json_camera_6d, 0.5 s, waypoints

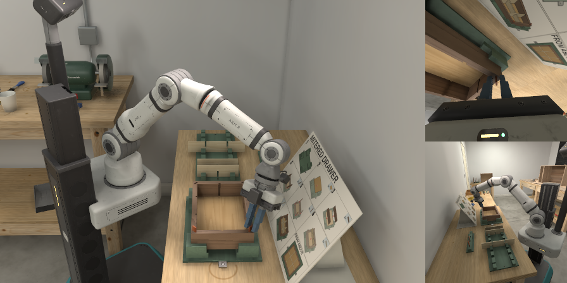R 112 240 1167, -27 94 21, 72 34 -60, 16. Camera 1717, 1 -88 -48
{"arm": {"position": [0.112, 0.240, 1.167], "rotation": [0.637, 0.012, 0.771, 0.723, 0.339, -0.603], "gripper": 0.016}}

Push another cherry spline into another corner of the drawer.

{"arm": {"position": [0.123, 0.173, 1.190], "rotation": [0.587, -0.019, 0.810, 0.778, 0.289, -0.557], "gripper": 0.019}}
